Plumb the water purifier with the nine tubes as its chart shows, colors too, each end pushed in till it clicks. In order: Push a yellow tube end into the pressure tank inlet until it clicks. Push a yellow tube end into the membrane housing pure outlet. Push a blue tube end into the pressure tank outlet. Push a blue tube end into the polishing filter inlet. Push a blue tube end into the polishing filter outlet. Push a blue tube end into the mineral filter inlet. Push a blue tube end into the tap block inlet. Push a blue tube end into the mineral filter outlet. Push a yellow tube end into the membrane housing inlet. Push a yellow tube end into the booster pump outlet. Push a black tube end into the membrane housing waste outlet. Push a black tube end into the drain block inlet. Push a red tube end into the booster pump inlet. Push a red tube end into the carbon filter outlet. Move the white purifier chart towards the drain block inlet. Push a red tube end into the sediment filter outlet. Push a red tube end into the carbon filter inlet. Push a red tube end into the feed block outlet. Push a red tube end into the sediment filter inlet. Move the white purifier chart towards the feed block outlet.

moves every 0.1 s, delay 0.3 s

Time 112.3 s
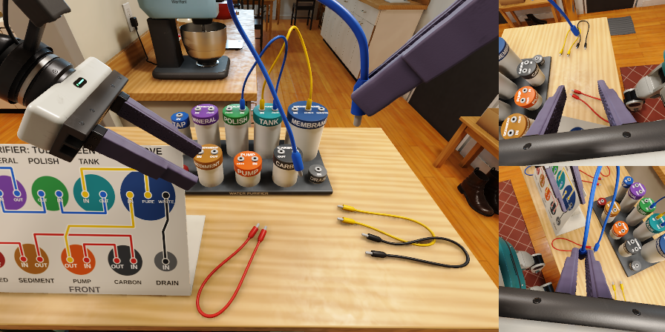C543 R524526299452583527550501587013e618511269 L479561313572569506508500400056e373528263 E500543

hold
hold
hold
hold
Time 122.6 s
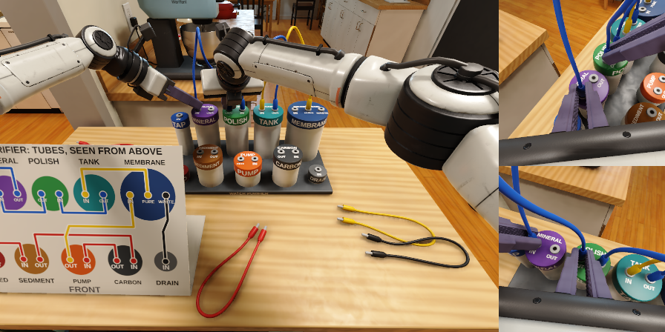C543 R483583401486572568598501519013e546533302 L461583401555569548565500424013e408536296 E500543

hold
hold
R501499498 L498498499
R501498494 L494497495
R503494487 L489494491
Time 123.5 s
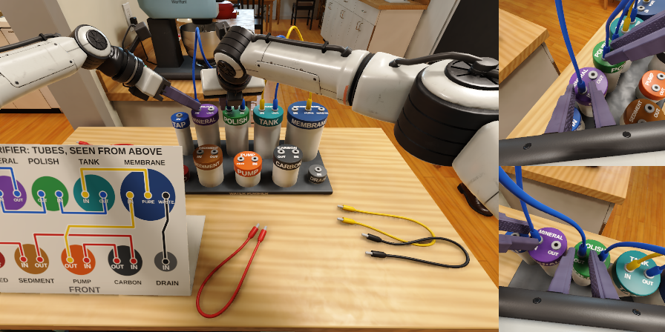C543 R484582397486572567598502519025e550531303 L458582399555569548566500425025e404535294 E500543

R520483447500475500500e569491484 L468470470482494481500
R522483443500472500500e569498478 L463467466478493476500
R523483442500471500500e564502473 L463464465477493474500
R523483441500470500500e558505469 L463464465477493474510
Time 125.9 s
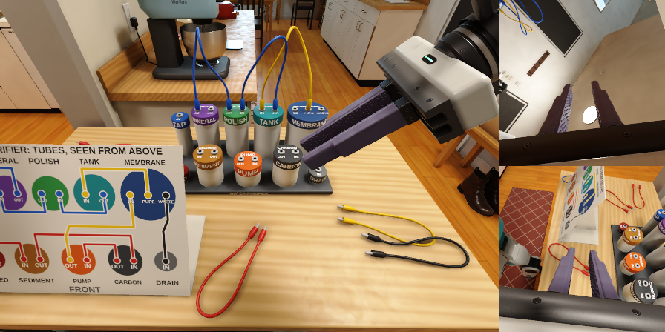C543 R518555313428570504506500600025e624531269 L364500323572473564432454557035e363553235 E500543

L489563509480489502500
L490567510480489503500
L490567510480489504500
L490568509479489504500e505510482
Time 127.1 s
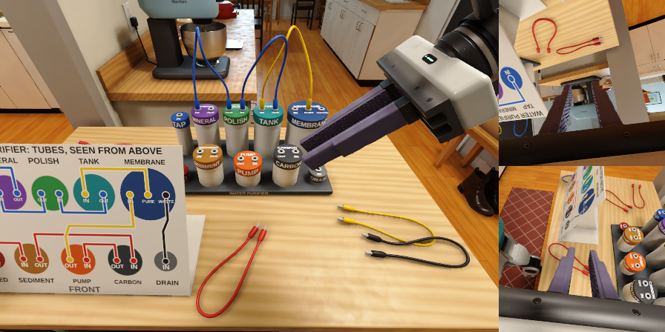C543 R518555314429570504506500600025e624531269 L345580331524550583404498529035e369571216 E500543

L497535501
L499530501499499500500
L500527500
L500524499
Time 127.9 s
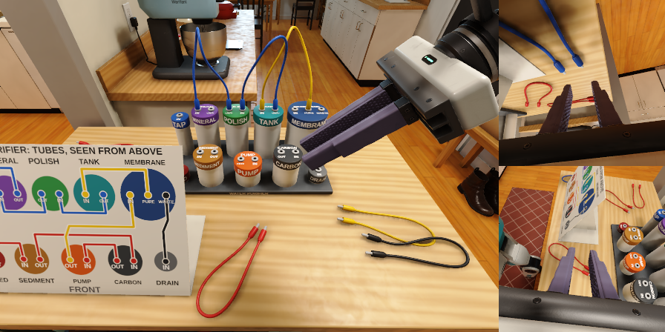C543 R518555314429570504506500600025e624531269 L342614332513567573402500517035e369572217 E500543

L499507500500499500500
L500515501500498500500
L500521501500498500500
L500523500500498500500e503506500
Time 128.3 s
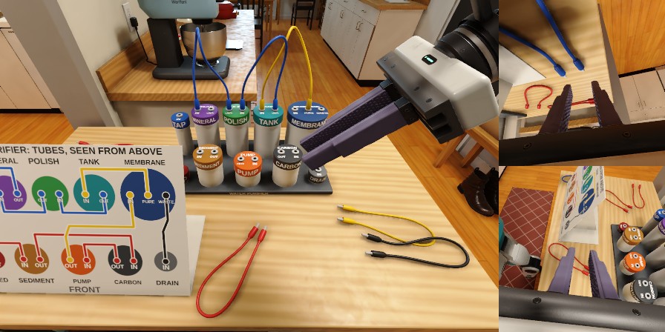C543 R518555314429570504506500600025e624531269 L342615332513567573401500517035e370573217 E500543

L500519500
L500514500
L500508500
hold
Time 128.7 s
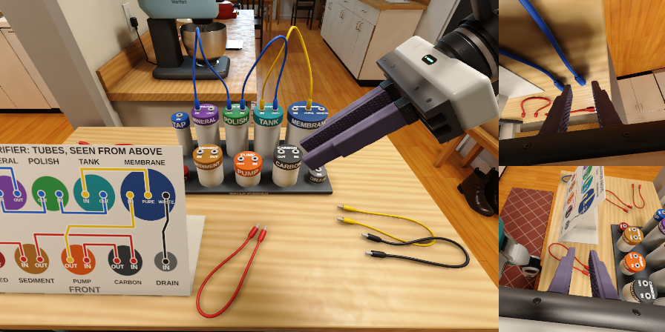C543 R518555314429570504506500600025e624531269 L342624332511567573401500514035e371576217 E500543

L500500500500500500465
hold
hold
hold
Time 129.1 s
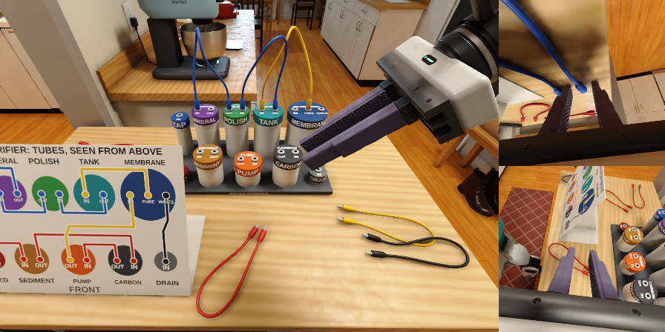C543 R518555314429570504506500600025e624531269 L342627332510567574401500514035e372577217 E500543

hold
hold
hold
hold
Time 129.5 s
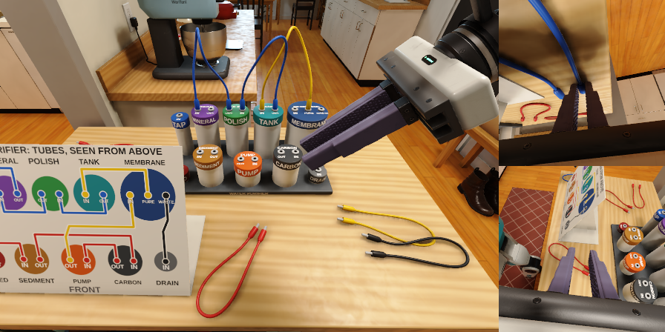C543 R518555314429570504506500600025e624531269 L342627332510567573401500514012e372577217 E500543

R500501500500500500531 L501495500498504500500
R500502500 L502488499497508500500
R500502500500500501500 L504478497495514501500
L505470495493520502500
L506462492493523503500
R500501500 L507460490493522504500
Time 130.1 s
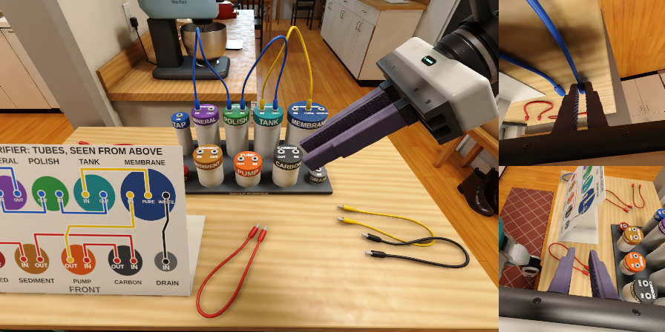C543 R518555314428570504506500600025e625532269 L343624332517569570403500523012e369573221 E500543

L507465490494519504500
L505470491495517503500e495472518
L504472492495515503500e498480520
L503471491496515504500e500489523
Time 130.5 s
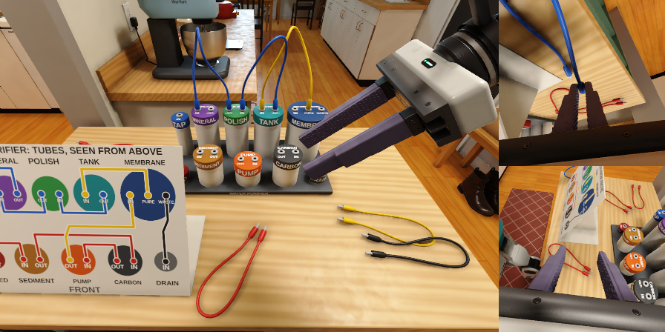C543 R518556314428569504506500600056e625532268 L345609329532576556413500550012e365562228 E500543

L504471491496516504500
L504469492496516504500
L505467492496517505500
L505466492496518506500
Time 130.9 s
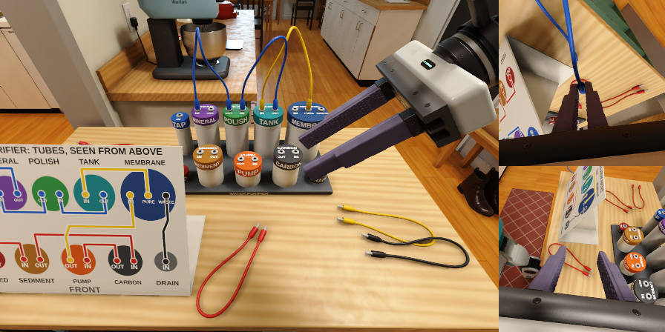C543 R518556314428569504506500600056e625532268 L347596325540582541428500570012e364553237 E500543

L504470493497517505500e506477523
L503477495498513504500e502474509
Re500501500 L502481496499510503500e500474503
Re500502500 L502483496499509503500e501475502
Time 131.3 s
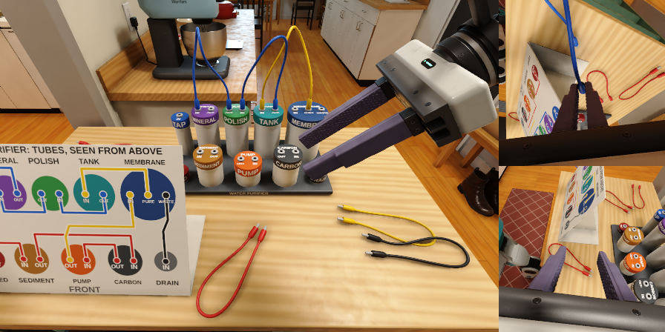C543 R518556313428569504506500600056e625532268 L349580321543587523452500588012e367546252 E500543

L502483496499509503500e502474503
L504483497499510504500e503475502
L508481499499512505500e505475503
L512480500499514505500e506473506
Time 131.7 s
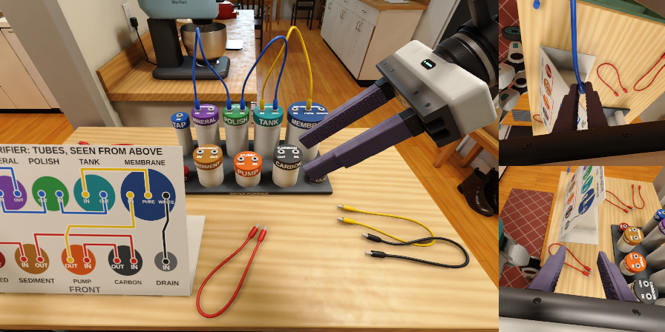C543 R518556313428569504506500600056e625532269 L350573319542590515465500594012e367537253 E500543

R500500500 L516479501499516505500e508472506
L524478505499519507500e510473507
L531477509499522508500e513476509
L533477510500523508500e514476510
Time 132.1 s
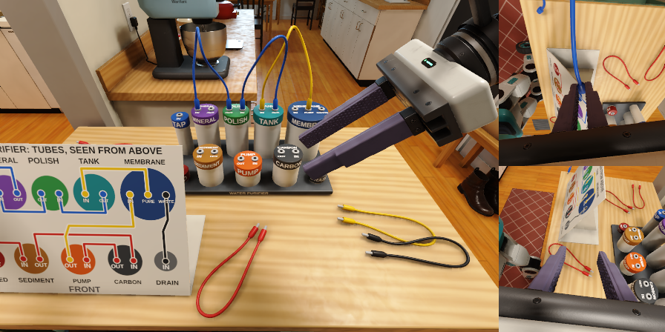C543 R518556313428569504506501600056e625532269 L354564318538592507483499599012e369526255 E500543

L533477511501523508500e515477509
L533477511502523508500e515478509
L533476512503523507500e516479509
L533476512504522507500e516480509
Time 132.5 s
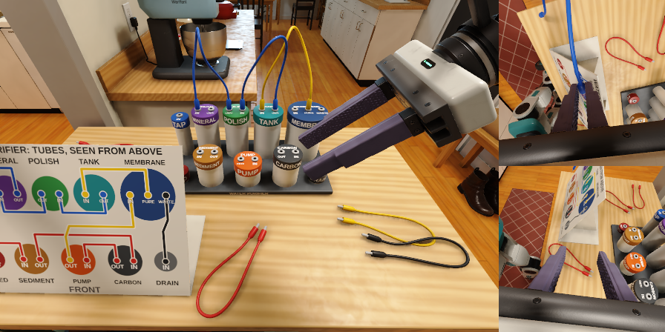C543 R518556313428569504506501600056e624532269 L366554322527596496515500599012e374514258 E500543

L533477512504522507500
L533477513505523506500
L534480511505523505500
L536486507506523505500
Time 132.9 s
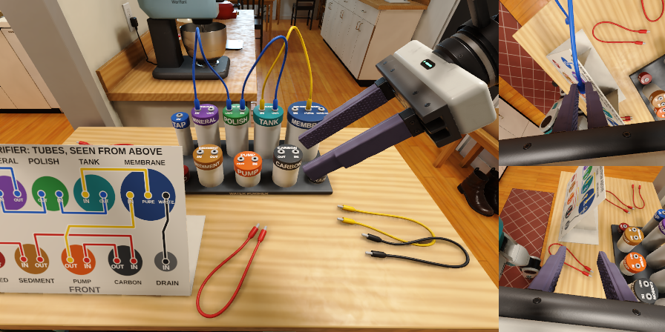C543 R518556313428569504506501600056e625532269 L381544327513599493548500587012e381505262 E500543

L538494502507522505500e501492494
L540502496507522504500e496495490
L541508492507523503500
L542509492507523502500
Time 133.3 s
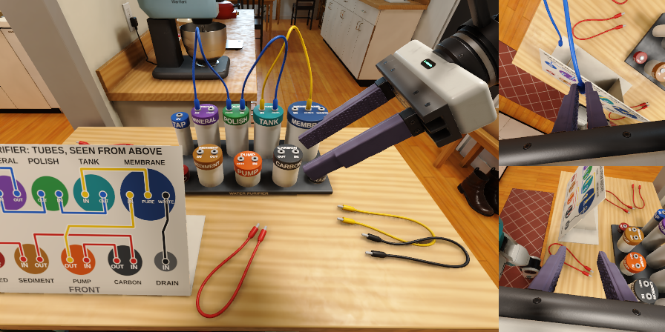C543 R518556313428569504506501600056e624532269 L396535332502600498576500565012e387499265 E500543

L542509492507523502500
L543509492508523501500e496501495
L543510492508523500500e497500496
L543509492508522499500
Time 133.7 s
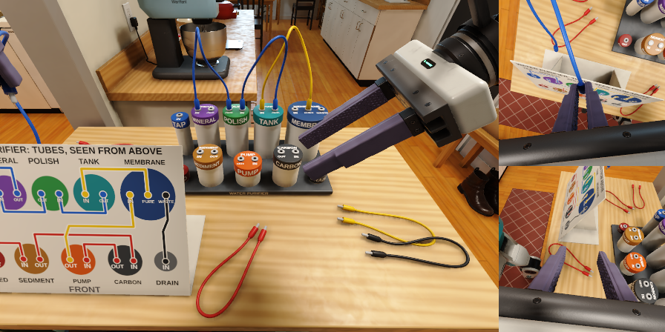C543 R518556313428569504506501600056e625532269 L414538330496599510594500535012e385498261 E500543

L544508492508523499500
L545507491508523498500
L544506488507523497500
L543503484507523497500
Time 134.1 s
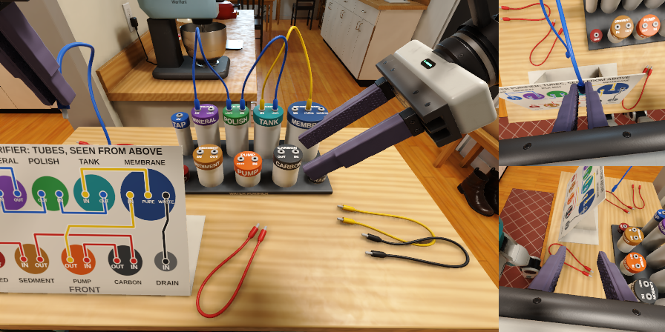C543 R518556313428569504506500600056e624532269 L434542326500597523600500500012e383499260 E500543

L542499481507523496500
L542497479507523495500
L542497478507523495500
L542498478506523494500e501501502
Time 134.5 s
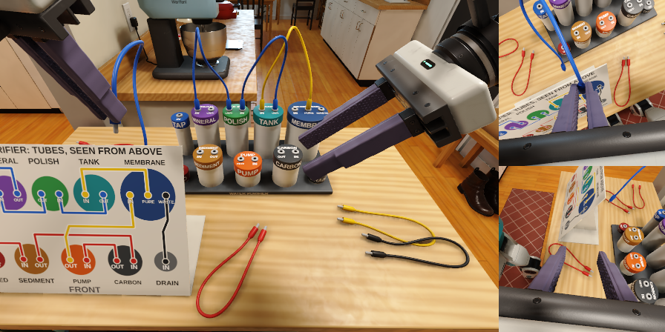C543 R518556313428569504506501600056e625532269 L453544321512594532594500465013e383500261 E500543

L542497477505523494500
L541496477505522493500
L536498480504519494500
L526498486503515495500
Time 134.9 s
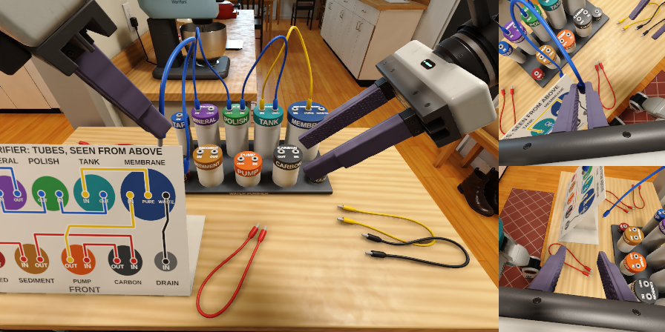C543 R518556313428569504506501600056e625532269 L472543312530589535576500435012e383501262 E500543

L515499491501509497500
L506499496
L501500499500501499500
hold
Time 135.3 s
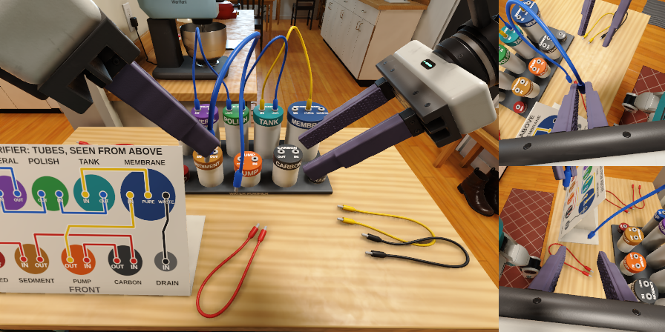C543 R518556313428569504506501600056e624532269 L487542303546584530554500416012e385502266 E500543

hold
hold
hold
hold
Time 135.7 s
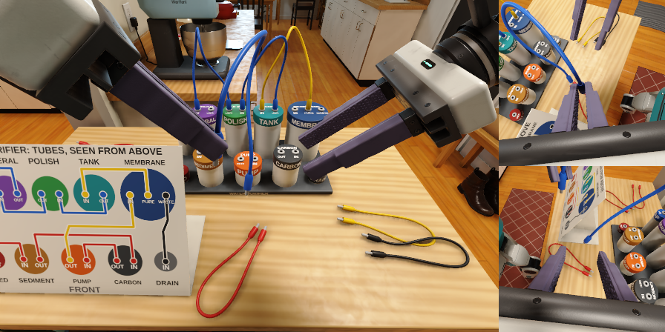C543 R518556313428569504506500600056e625532269 L489542302549583528551499414012e385503266 E500543

hold
hold
hold
hold
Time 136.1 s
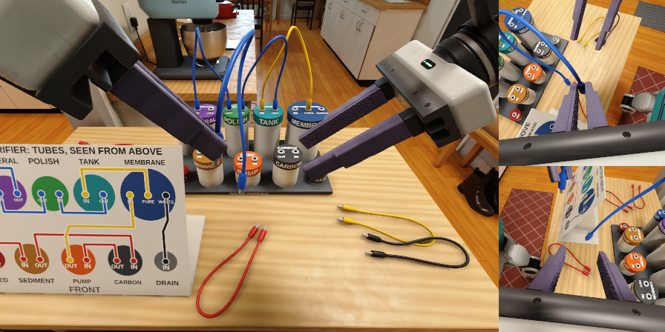C543 R518556313428569504506501600056e625532269 L489542302548583528551499414012e385503266 E500543

hold
hold
hold
hold
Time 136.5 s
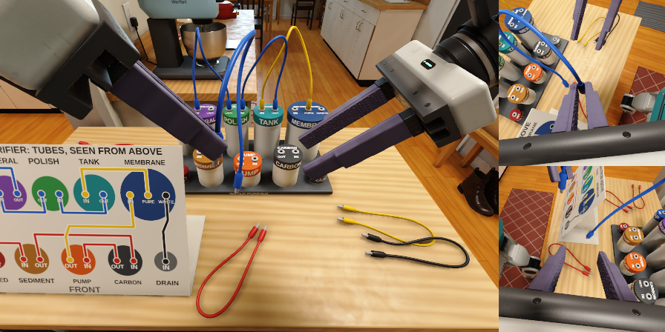C543 R518556313428569504506501600056e625532269 L489542302548583528551499414012e385503266 E500543

hold
hold
hold
hold
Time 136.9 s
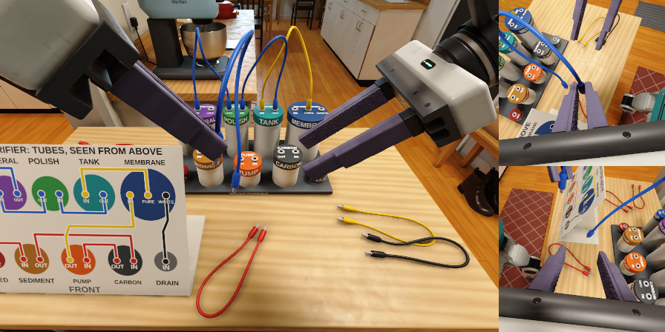C543 R518556313428569504506501600056e625532269 L489542302548583528551499414012e385503266 E500543

hold
hold
hold
R492507503498499502486
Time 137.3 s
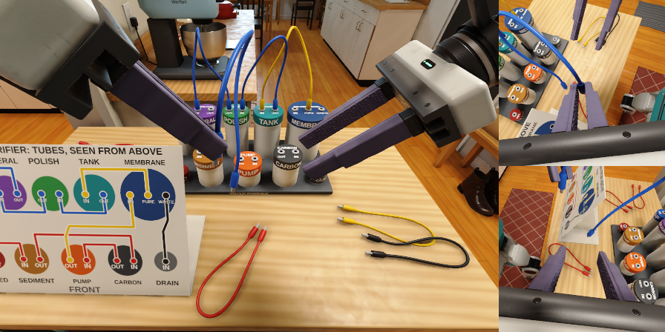C543 R518556313428569504506501600056e625532269 L489542302548583528551499414012e385503266 E500543

R483516506495500505500
R473526511491501508500 L500500501
R467531514489501510500
R466531512490501509500e482519522
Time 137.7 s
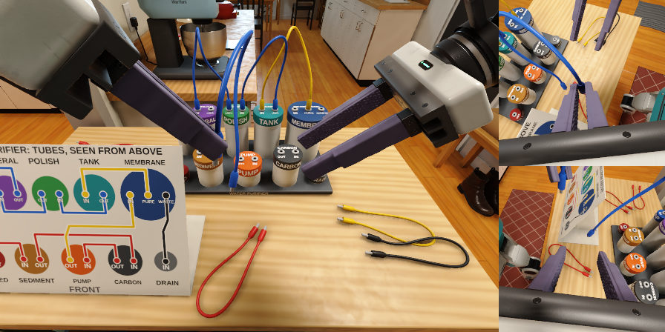C543 R517557314427568503505502600056e624533270 L489542302548583528551499414012e385503266 E500543

R468526510493501507500e484516518
R472516507496501504500e486510515
R476509503
R482505501
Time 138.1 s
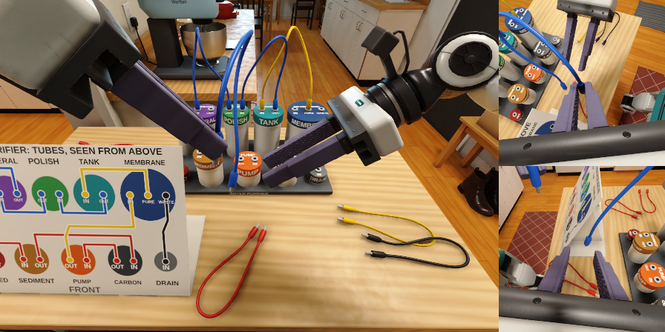C543 R503570319419558494505518598042e617541278 L489542302548583528551499414012e385503266 E500543

R488504501
R494502501
hold
hold
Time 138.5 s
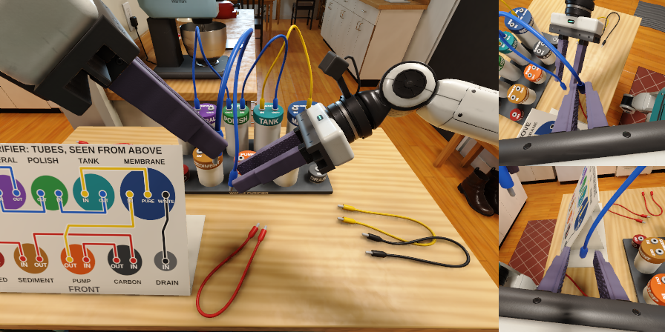C543 R492575320417555492505521598042e610544285 L489541302548583528551499414012e385503266 E500543

R501500500500500500460
R500500500500500500460
R500500500500500500460
hold
R500500500500500500464
hold
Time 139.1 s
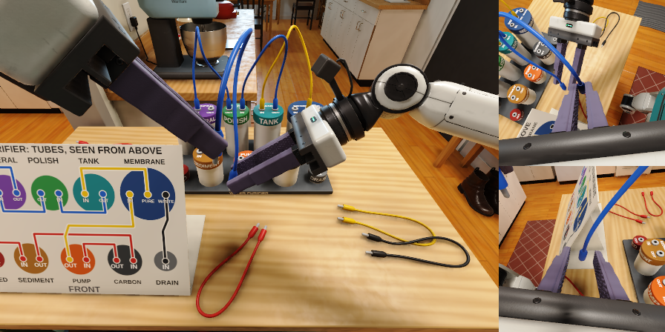C543 R491575321417555492505521598042e610544285 L489542302548583528551499414012e385503266 E500543

hold
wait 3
R498499509501503500500 L496503509501499500500e498500498
R495498520501506499500 L491507519501498500500
R491498534502510498500 L484511532501497499500
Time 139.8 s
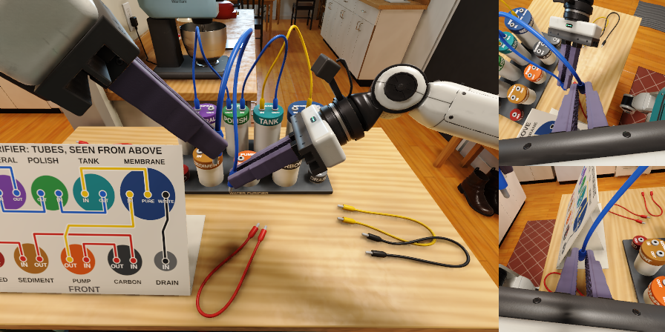C543 R491575321417555492505521598013e610544285 L489542302548583528551499414012e385503266 E500543

R487498546503514497500e482486515 L479515543502496498500
R486497552503516496500e478481516 L476517549502495497500
R486496554503516496500e475481516 L476517550503495498500
R487496554503517496500e471479516 L476517550503495498500
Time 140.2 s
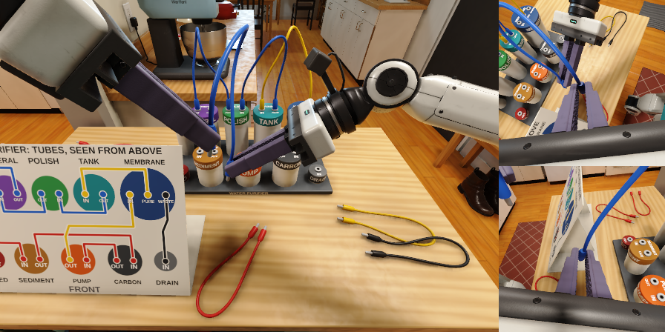C543 R489574329418557500514519597013e607542288 L485545310548582530553500415012e383506266 E500543

R487496555503517496500 L476518550503495498500
R487496555502517495500 L475518550503495498500e499512505
R487496554502518495500 L475517550503495499500
R488495554502518495500 L476517549503495499500
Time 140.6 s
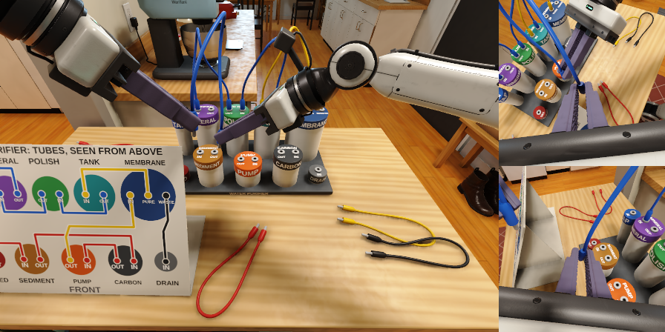C543 R482573352424561521537514592013e595534295 L474552332549580536559500419012e380514268 E500543

R488496554502517495500 L477517550503494498500
R489498551501517495500e445491507 L476516550503494498500
R490501547501518495500e442495503 L476516550503495498500
R492505537501518495500e445499499 L476516550503495498500
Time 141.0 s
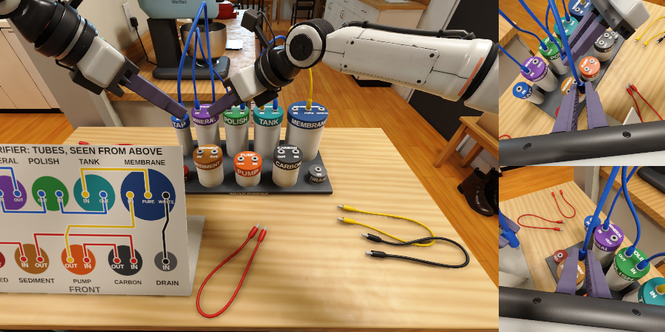C543 R476572376436566541560509580013e577528301 L463561354548577542564502423012e380520271 E500543

R493510527501516495500 L477516550503495498500
R496509518501512496500 L479516549504495499500e518510519
R498508509500508498500 L482516546504495499500
R499504504500504499500 L491516537503495499500
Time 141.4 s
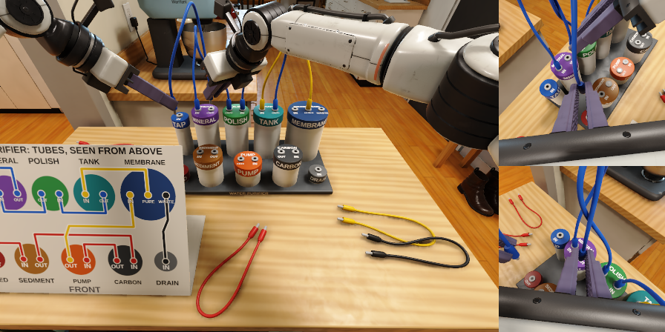C543 R471572396454570555579503562013e553526302 L452568376547574548570502429012e384526278 E500543

L500515528503495498500
L505511518503496499500
L506507510502497499500
L504503504
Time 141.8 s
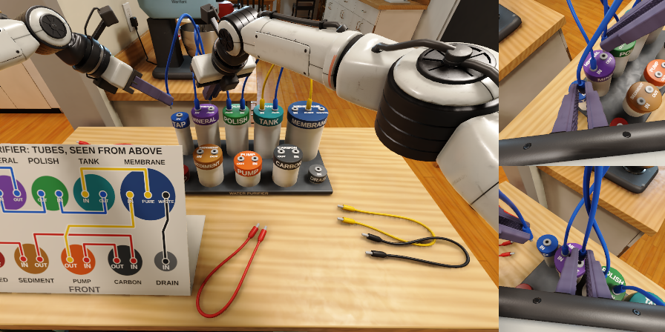C543 R470575401464571561586500551013e540528301 L444576395545572553574503433012e393531286 E500543

L501501501
R500500500
hold
hold
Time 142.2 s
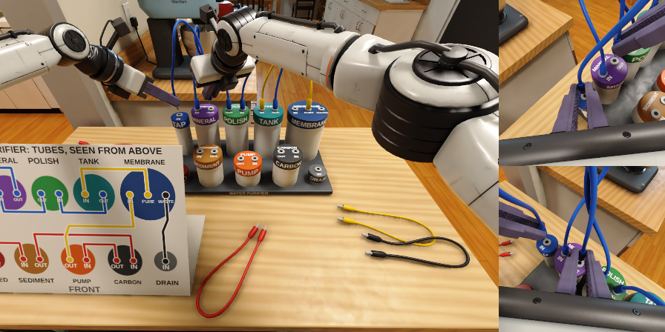C543 R470575401464571561586499551013e540528301 L445580400543570557577504437012e396534289 E500543

hold
L501503500
L501506500
L501508500
L500509500
R500502500 L499510500
R500505500 L499512500
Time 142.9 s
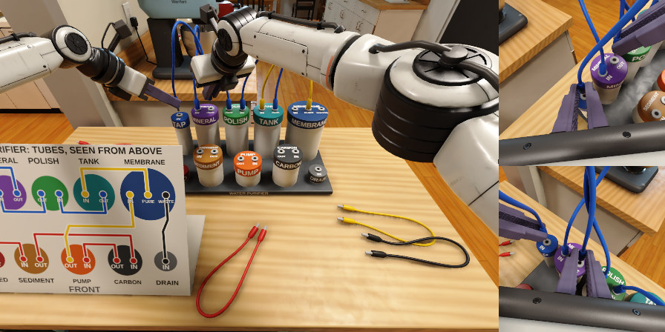C543 R470575401464571561586500551013e540528301 L446581400543570557577504437012e396535289 E500543

R501508500 L500514500
R500510501 L500518500
R500512501 L500521500
R500513501 L500524500e502506502
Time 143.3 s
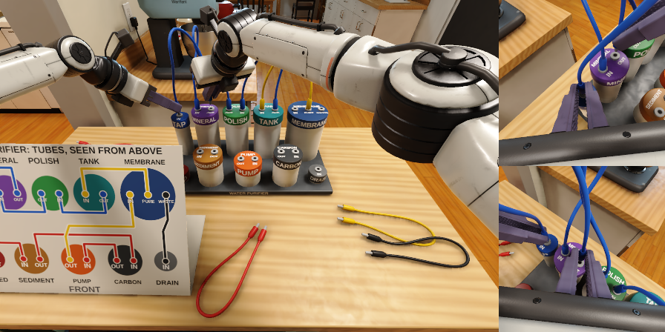C543 R470576401464571561586499551013e540529301 L445585400544569558577504437012e396537289 E500543

R500516503 L500522500e503503503
R500521501 L499519500
R500522501 L499511500
R500525501 L500502500
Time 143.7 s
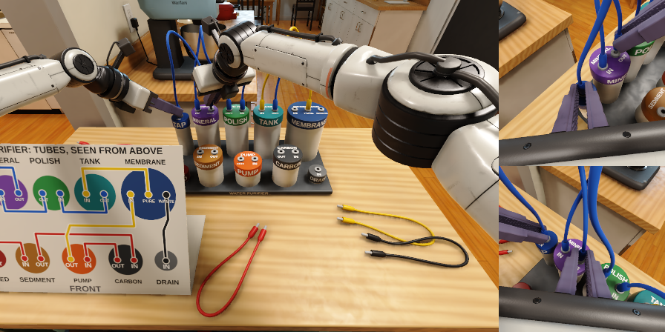C543 R470580401464570562586499551013e541531302 L446588401545567559578504437012e395539289 E500543

L500500500
R501520500
R501511500497501498500
R501503500
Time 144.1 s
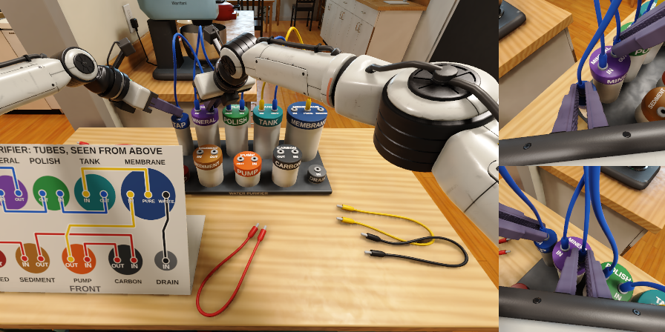C543 R469583402463569563586500551013e542532303 L445588401544568559578504437012e395538290 E500543

R501501500
hold
hold
R501500500499500499512 L499500500500500501512
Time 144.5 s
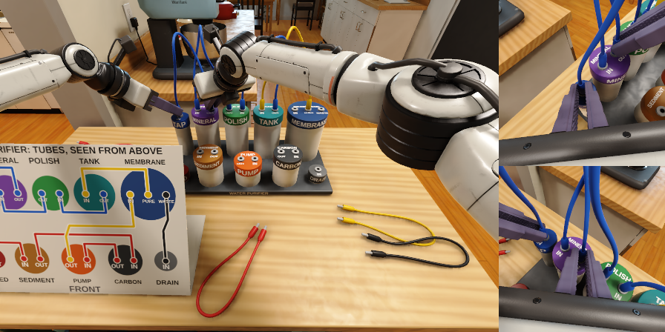C543 R470582401464570562586500551013e543532302 L446587400544569557577504437012e396537289 E500543

hold
hold
hold
hold
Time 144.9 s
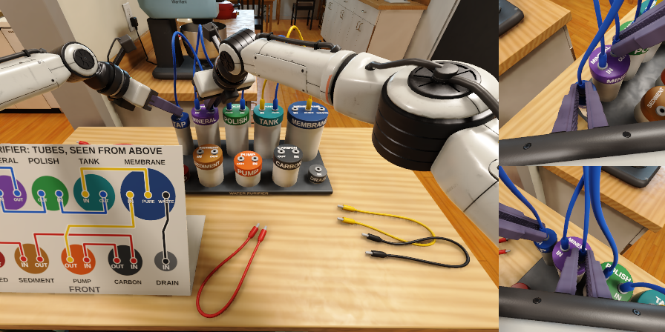C543 R470582401464570561586500551013e541532301 L446587400543570557577504437012e396537289 E500543

hold
R500499498 L500500499
R502498496 L498499496
R505496492 L494496492
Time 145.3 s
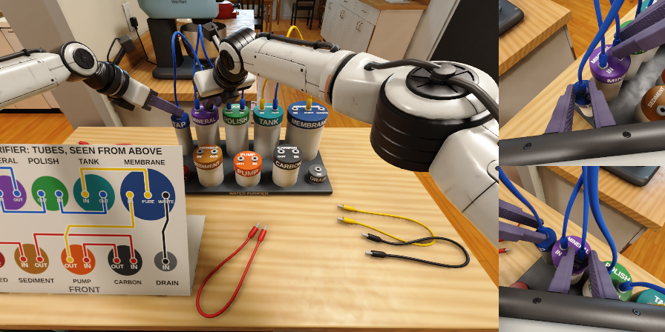C543 R470583401465571561586499551025e541532301 L445587400543570557577504437024e396537289 E500543

R507493486e525481500 L491493487
R514490481499502499500 L492487481
R522489478495507498500 L496481475500502499500
R531492477491514497500 L505476469499505499500
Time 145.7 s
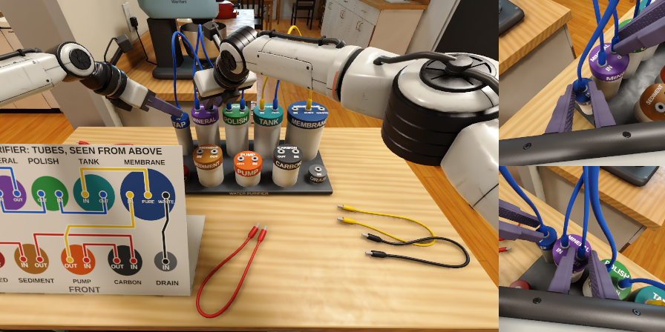C543 R472581398465571561586499551025e548527302 L444586397543570557577504437024e392536286 E500543

R540496477487520495500 L515472464499507500500e484483482
R545499476483524495500 L522470460500508500500
R547500475481526496500e498487495 L524470458499508500500
R546500475481526497506e498490496 L525470458499508499500
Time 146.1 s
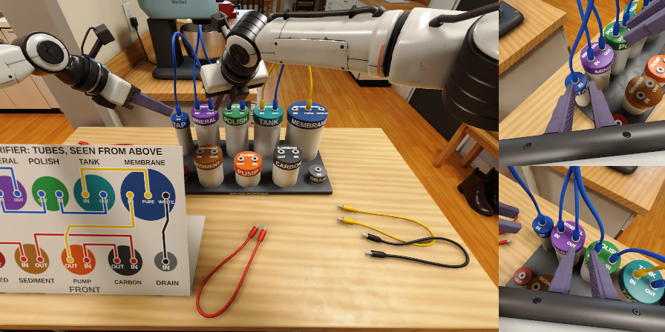C543 R481578390474575560591500541025e555519301 L443579388545569556575504434024e385533280 E500543

R545500475481526499500e501495499 L526470458499509499500
R544500474481527501500e506498499 L526470458499509500500
R543499473481527503500 L526471458499509500500
R541502473481526505500 L526475457499509499500
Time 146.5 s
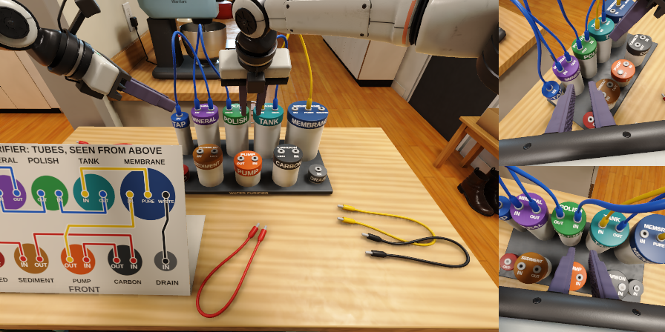C543 R501577380498590544600500504025e557512299 L453565370551569551568503426024e379526272 E500543

R539508474482526507500 L527483455498509499500
R536515476483527509500 L528492453498509500500e496494492
R534520477484526510500 L529499451499509500500e496495492
R532523478486526511500 L529502451499508499500e497497494
